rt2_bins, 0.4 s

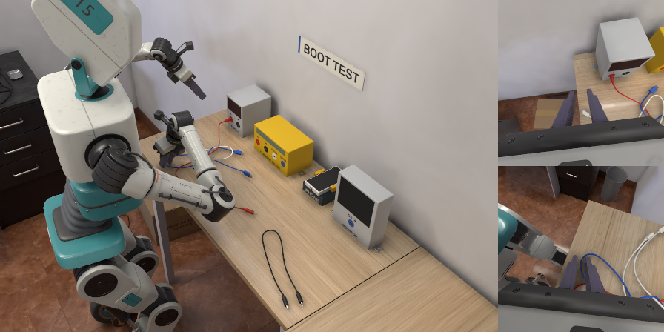R 266 128 16, -15 44 -88, 95 32 0, 18. L 483 330 126, 51 7 -85, 14 -99 0, 30. Base. Camera -68 -1217 1109, 34 69 -63, 90 -44 0

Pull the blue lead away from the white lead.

0 128 128 128 128 128 128 254 128 128 128 128 128 128 196 128 128 128
